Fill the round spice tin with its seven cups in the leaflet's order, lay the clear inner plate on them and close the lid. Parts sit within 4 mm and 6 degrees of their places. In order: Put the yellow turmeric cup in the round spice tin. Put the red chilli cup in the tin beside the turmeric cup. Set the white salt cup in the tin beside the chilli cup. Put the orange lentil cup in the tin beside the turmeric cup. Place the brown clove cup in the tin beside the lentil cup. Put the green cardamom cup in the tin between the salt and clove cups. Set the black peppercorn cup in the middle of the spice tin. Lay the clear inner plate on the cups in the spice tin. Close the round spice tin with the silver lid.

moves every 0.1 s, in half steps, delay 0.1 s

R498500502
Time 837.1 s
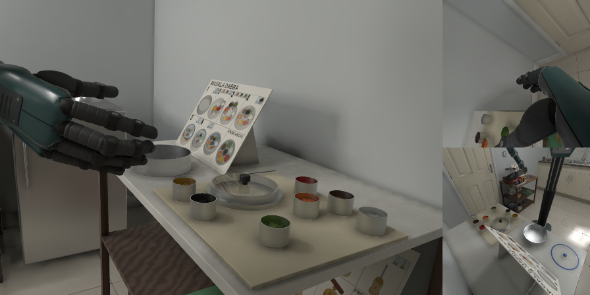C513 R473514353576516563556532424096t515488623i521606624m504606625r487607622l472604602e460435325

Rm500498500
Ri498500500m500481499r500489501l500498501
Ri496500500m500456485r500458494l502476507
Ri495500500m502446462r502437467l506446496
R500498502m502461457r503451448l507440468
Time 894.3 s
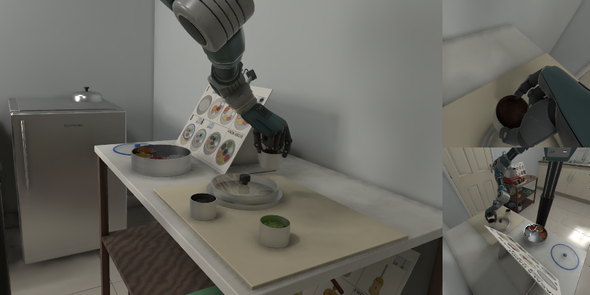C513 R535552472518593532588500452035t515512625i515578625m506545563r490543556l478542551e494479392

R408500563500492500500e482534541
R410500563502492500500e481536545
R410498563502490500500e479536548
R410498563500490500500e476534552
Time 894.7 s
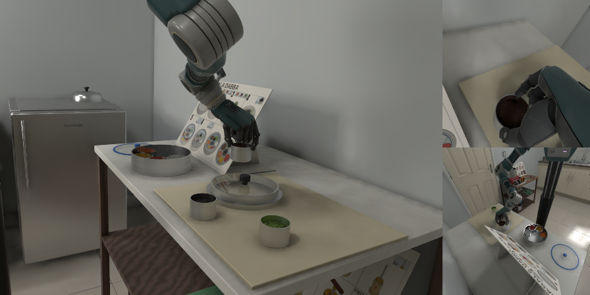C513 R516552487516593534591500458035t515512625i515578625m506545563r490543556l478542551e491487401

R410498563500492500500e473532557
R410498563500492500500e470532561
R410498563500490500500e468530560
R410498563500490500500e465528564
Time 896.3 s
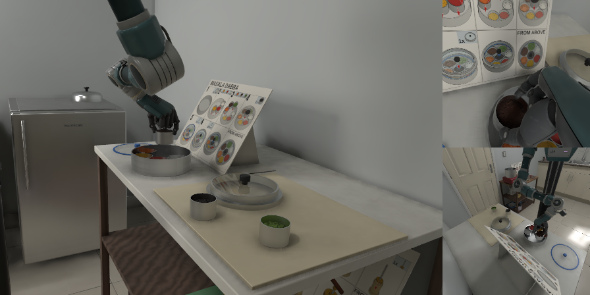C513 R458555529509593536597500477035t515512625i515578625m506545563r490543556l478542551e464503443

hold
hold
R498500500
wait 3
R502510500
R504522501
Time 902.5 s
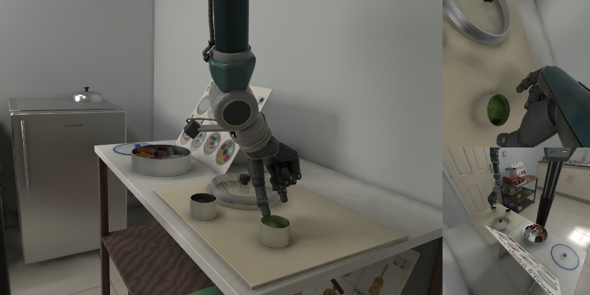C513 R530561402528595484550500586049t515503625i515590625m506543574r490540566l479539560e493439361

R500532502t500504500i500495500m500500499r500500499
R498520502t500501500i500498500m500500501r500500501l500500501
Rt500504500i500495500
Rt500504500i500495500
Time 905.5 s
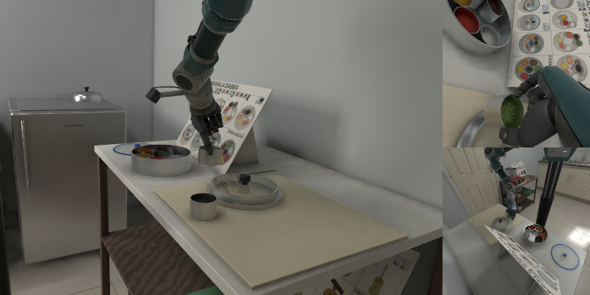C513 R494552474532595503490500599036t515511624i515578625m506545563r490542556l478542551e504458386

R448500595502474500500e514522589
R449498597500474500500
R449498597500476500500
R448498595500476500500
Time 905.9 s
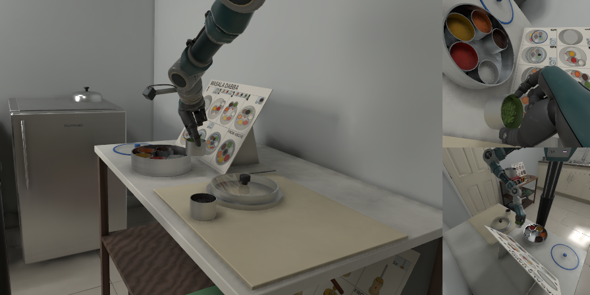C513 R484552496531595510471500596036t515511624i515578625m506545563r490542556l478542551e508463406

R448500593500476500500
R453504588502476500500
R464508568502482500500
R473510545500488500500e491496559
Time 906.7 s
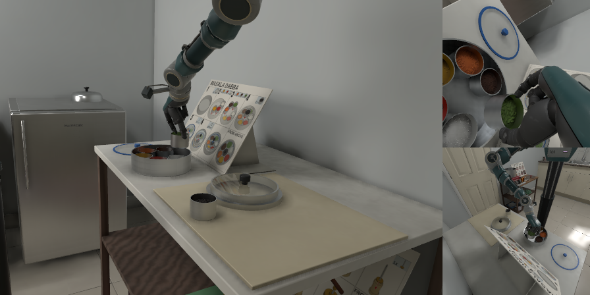C513 R470554523528595516449500586036t515511624i515578625m506545563r490542556l478542551e506464436

R494514501500498498500
R493530503
R495542503
R500544502
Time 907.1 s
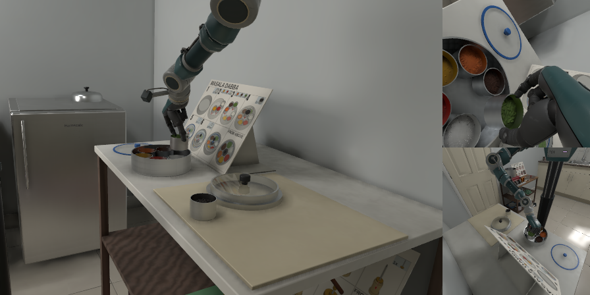C513 R469557523528594517449500586036t515511624i515578625m506545563r490542556l478542551e505466436

R498544500
R498538500t500510499i501491499r500501500
R498526500t500503500i500497500
Rt500499500i500501500r500499500
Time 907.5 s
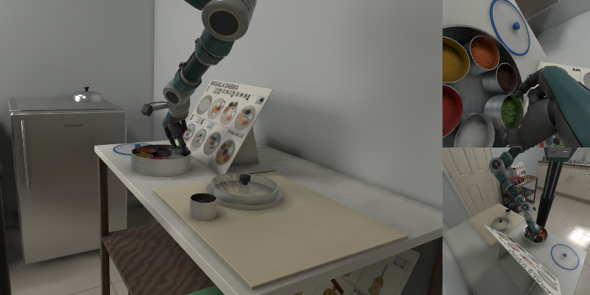C513 R470567523528594516449500586036t515511624i515579625m506545563r490542556l478542551e501473437

R498502500t500499500i500501500r500499500
Rt500498500i500502500
Rt500497500i500502500
hold
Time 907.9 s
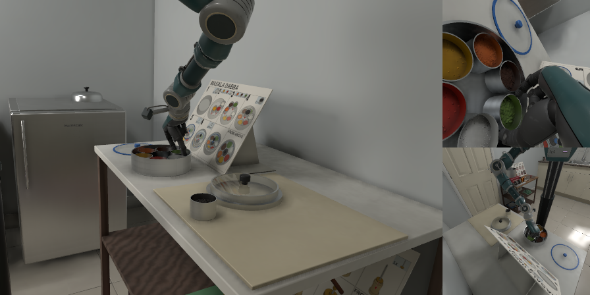C513 R470568524528594517449500586038t515510624i515580625m506545563r490542556l478542551e500474437

Ri500502500
R496496501t501498500
R496488499
R499470496500502500500
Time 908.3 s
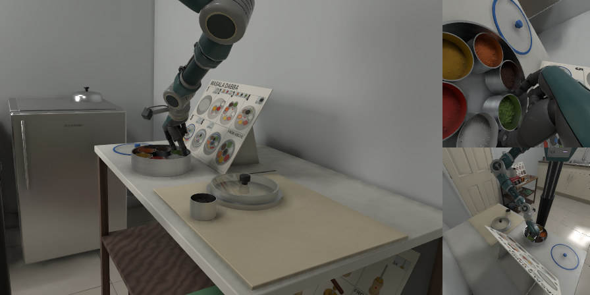C513 R470568523528594517449500586041t515507624i515582625m506545563r490542556l478542551e500474437

R503452486500504498500t500499500i500504500m500499504r500499502l500499501
R510448455500508498500t500495500i500509500m500499506r500499506l500498505e527468455
R518458422500514500500m500500506l500499504e527476420
R524472403500520502500m500500506l501498504
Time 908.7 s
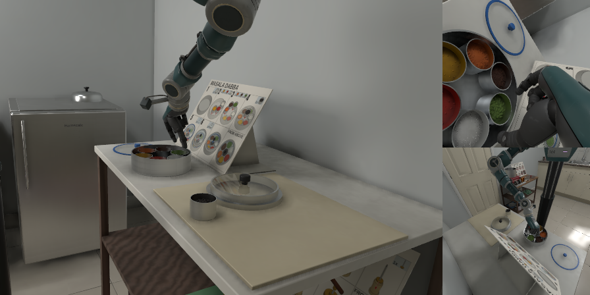C513 R471560519530594516451500587046t515505624i515587625m506544566r490541559l478540552e504469431

R524486397500520502500t500499500m500500505r500500502l501499504
R524494397498520500500m500500504r500500502l501499504
R524498397498520500500r500500502
R526500397500522500500r500500502
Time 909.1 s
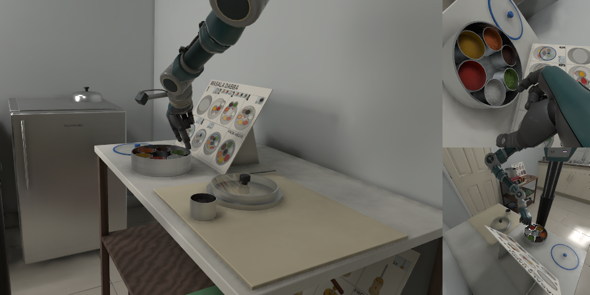C513 R477555497531594511465500594051t515501624i515591625m506544573r490541563l479539558e506467408

R526500397500522500500r500500502e485476402
R524500397500520500500e484468410
R524500397500520500500e479464413
R526500397500520500500e478460419
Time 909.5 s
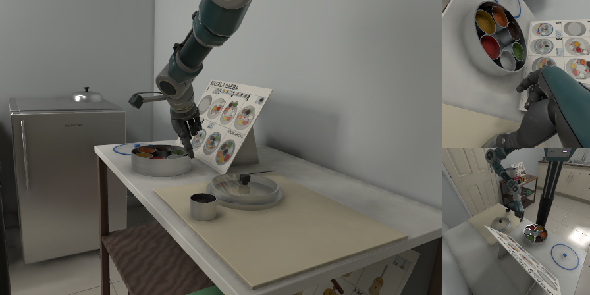C513 R482555474532595507480500598051t515501624i515591625m506544574r490541566l479539559e503462387

R526500397500520500500
R526500395498520500500
R526500397498522500500
R525504399500520500500
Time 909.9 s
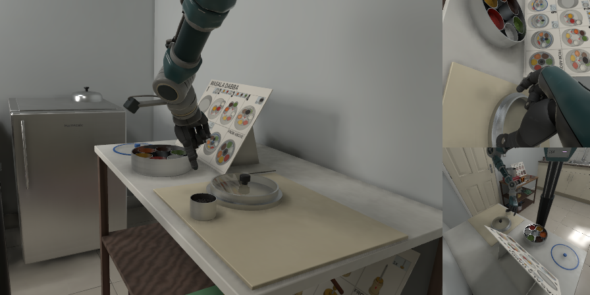C513 R488556451532595502495500600051t515501624i515591625m506544574r490541566l479539559e497453370

R524508403500518500500
R517514426500516500500
R509520453500510500500
R505514477
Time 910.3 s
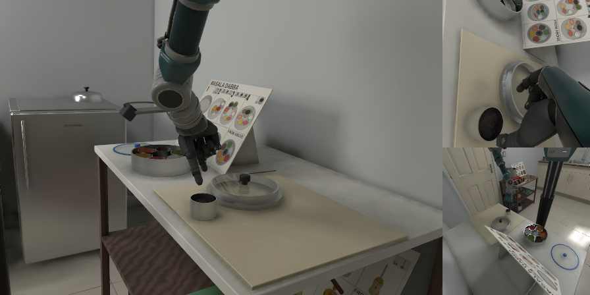C513 R493557431532595497509500600051t515501624i515591625m506544574r490541566l479539559e494445363

R502504492498502500500
R498500502
hold
R498502502t500502500i500498500
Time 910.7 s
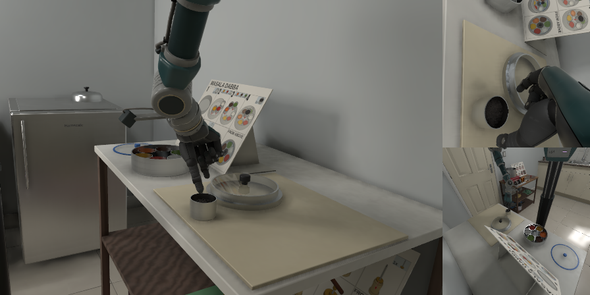C513 R494559428532595496511500599051t515501624i515591625m506544574r490541566l479539559e494445362

R500518500
R500538500t500507500i501493500m500500499r500500499l500501499
R500544500t500503500i500498500m500500501r500499500l500501500
R498538500t500504500i500495500m500499500
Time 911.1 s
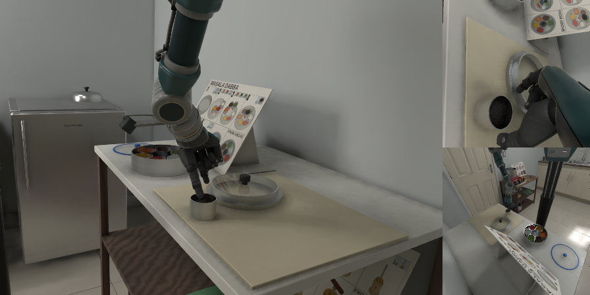C513 R495564428532595496511500599047t515504624i515588625m506544574r490541566l479539559e494448363

R498522500t500501500i500498500m500500501r500500501l500500501
R498508502t500504500i500495500
Rt500504500i500495500
Rt500504500i500495500
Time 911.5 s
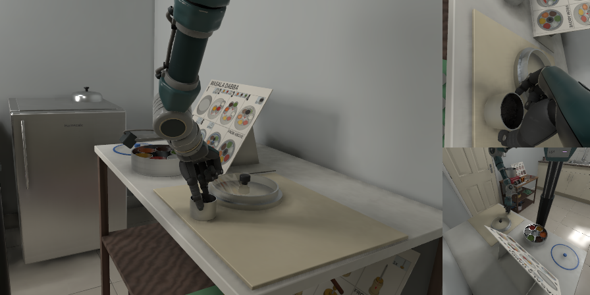C513 R495569427532595496511500599041t515508624i515584625m506544574r490540566l479539560e493453365

Rt500504500i500495500
Rt500501500i500498500
Rt500505500i500494500m500500498r500500498l500500499
Rt500510499i501490499m500500497r500500497l500500497
Rt500511499i501489499m500500497l501500497
R498494500t500513499i501488498m500500497r500500497
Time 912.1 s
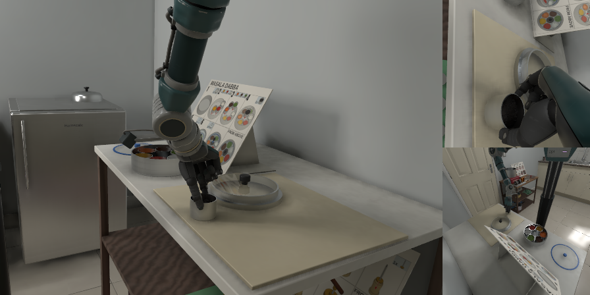C513 R495569427532595496511500599036t515511624i515579626m506544573r490540565l479539558e493453365

R498488502i501487498m500500497r500500497l501501498
R497470505m500500497l500500498
R493450513500498500500t501513499m500500497r500500497l500500498
R484436535500492500500m500500497l500500498
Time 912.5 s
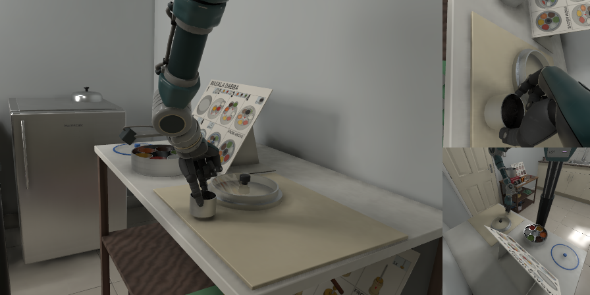C513 R495566428532595496511500599035t515511624i515578625m506544569r490540561l479540555e494451364

R472436561500488500500m500500497r500500497l500501498
R462450584500484500500
R458470593500480500500t500513499m500500497r499501498l500501498e516526530
R455484598502478500500e520540546
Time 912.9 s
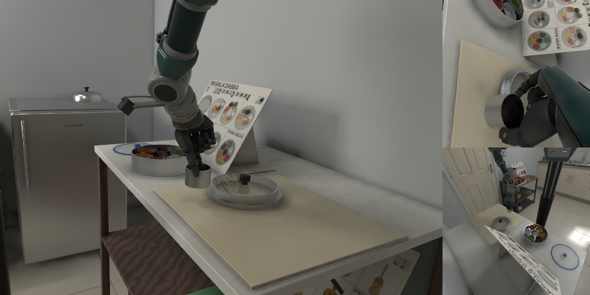C513 R490554439532595499503500600035t516511624i515578625m506544565r491540558l479541553e495447364

R455492598502478500500
R455498598500478500500m500501499r500501499l500501499
R455500598500478500500
R455500598500480500500
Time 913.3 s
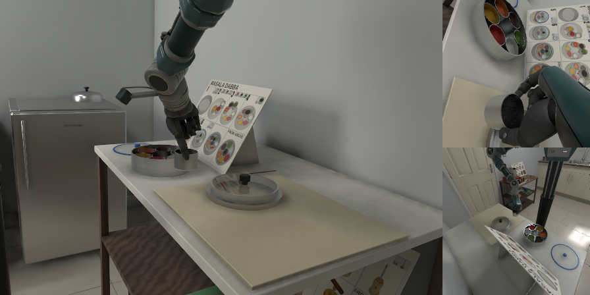C513 R481552461531595504486500599035t515511624i515578625m506544563r490541557l478541551e499457376

R453498598500480500500r500502499
R453498596500480500500e516534590
R455498596502478500500e515526596
R457498599502478498500
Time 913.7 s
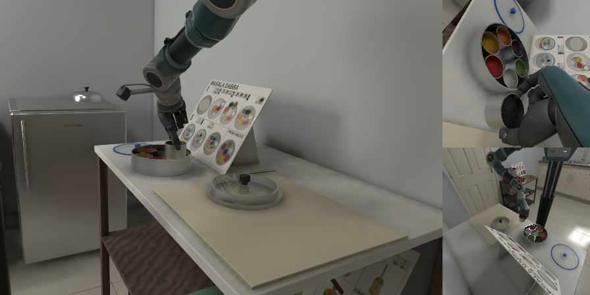C513 R471552483530595509471500596036t515511624i515578625m506545563r490543556l478542551e503467394

R455498596500480500500
R454500594500480500500
R457504591500480500500
R465508572500484500500e494502581
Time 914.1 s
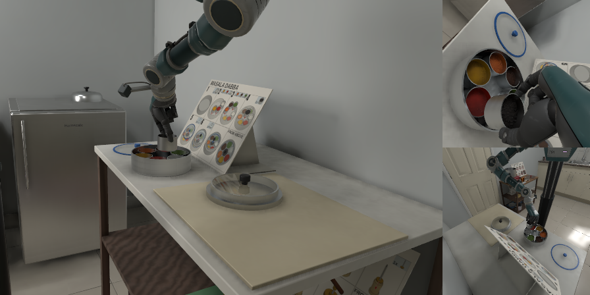C513 R462552504529595514457500590036t515511624i515578625m506545563r490543556l478542551e504472416

R477512548502490500500e493500556
R486508524e494502525
R495502505500498500500e498502508
hold
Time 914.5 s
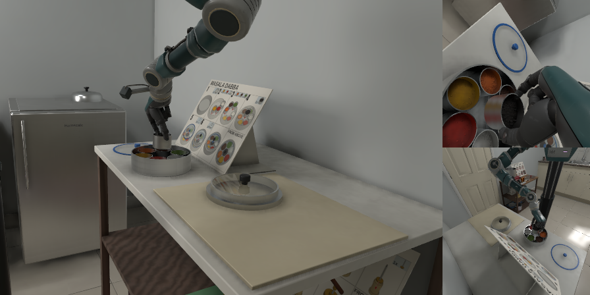C513 R457554516527595516449500586036t515511624i515578625m506545563r490543556l478542551e503473429

hold
R496514501500500498500
R494530501
R494540499498500498500
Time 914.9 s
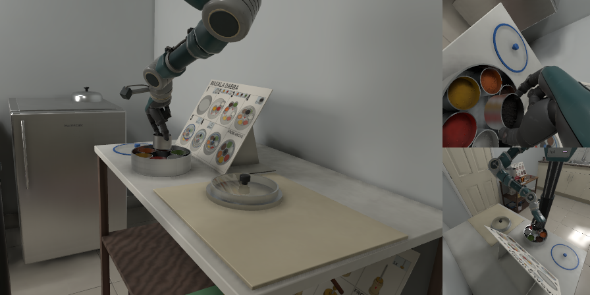C513 R457556516528595516449500586036t515511624i515578625m506545563r490543556l478542551e502474429

R496544499
R496544499
R498538500t500510499i501491499
R498524500t500503500i500497500
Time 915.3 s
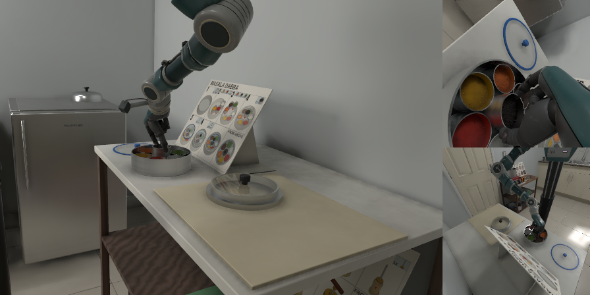C513 R457565516529595515449501586036t515511624i515578625m506545563r490543556l478542551e498479430

R498510500t500499500i500501500
R498504500t500499500i500501500
R498504500t501498500i500502500
Rt501497500i500502500
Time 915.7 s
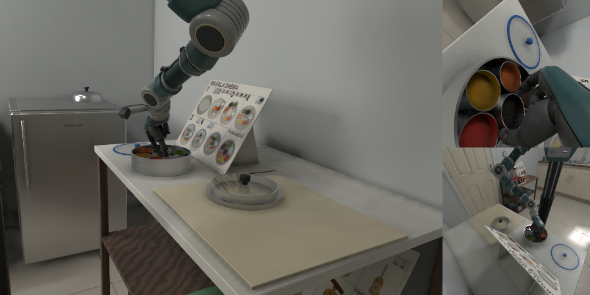C513 R457568516529594516449501586038t515510624i515580625m506545563r490543556l478542551e497481430

Rt501497500i500503500
Rt501496500
Ri501504500
R498500498t501496500
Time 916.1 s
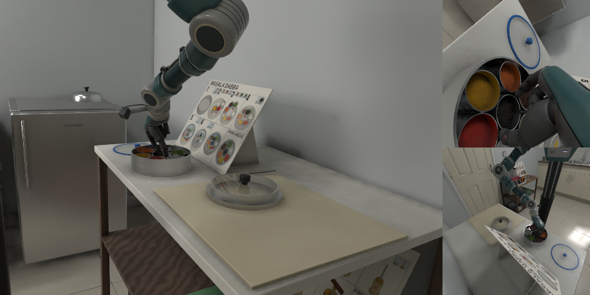C513 R457568516529594515449502586038t515509624i515580625m506545563r490543556l478542551e497481430

R498492500t501495500
R495472505i500504500
R486452515t500503500i500498500m500499512r500497510l501497509e515474516
R472452543t499511500i499495500e502480544
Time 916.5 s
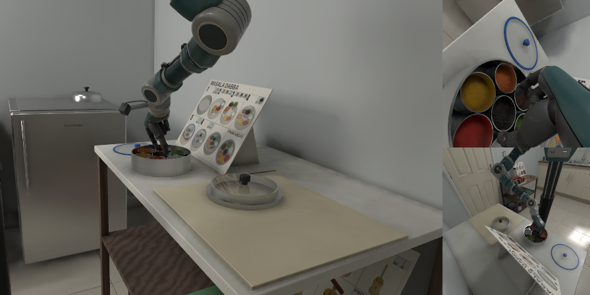C513 R457564517529595516449501586045t516505624i515584625m506545563r490543556l478542551e498480430

R453462571t499513500i500495500r500498508e483494572
R443476589500502500500t500510500i500495500e468502585
R442486593t500502500i500495500e457506589
R442494593502502500500t500502500i500496500e448508584
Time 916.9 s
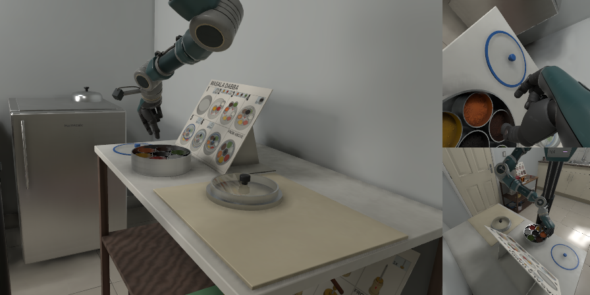C513 R447557533529595515450501586028t515518624i515578625m506544574r490540566l479539560e495478444

R442498591i500497500m500500499e440506583
R442500591t501507499i501493499m500500497r500501498l500500498e434504581
R442504591t500501500i500499500m500499500r500501500l500500499e427504578
R445516588502502498500m500500501r500500501l500500501e413518564
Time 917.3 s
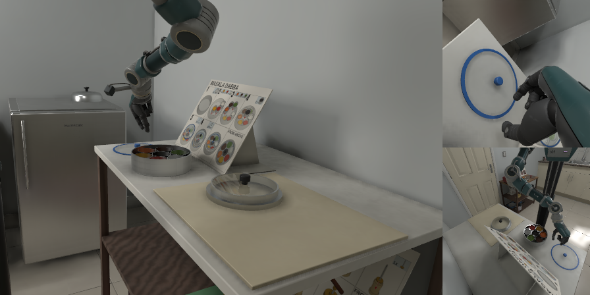C513 R435557553528595516450501587021t515522624i516571625m506544572r490540565l479539559e483479463

R449530579l500500501e402534541
R464540549e416540518
R483542521502500500500e440534501
R497528505e470520495
